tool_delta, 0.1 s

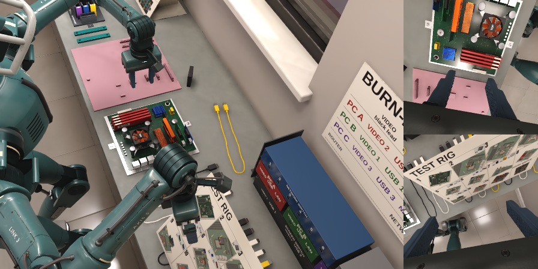R 54 807 382, 17 98 4, 22 0 -98, 110. L -89 947 895, 0 100 0, -91 0 -42, 50. Base. Camera 1170, 9 80 59, 99 -11 0

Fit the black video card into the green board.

done
